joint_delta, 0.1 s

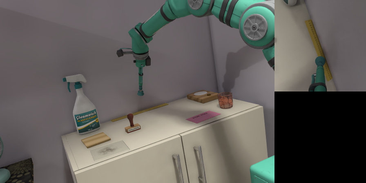R joints 78 32 18 58 -22 55 101, 196 -782 106, 0 -45 -89, -18 -88 44, 40. Torso joints 436. Camera 623 402 403, -32 -92 -22, -91 36 -19

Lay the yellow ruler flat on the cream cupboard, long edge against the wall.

done
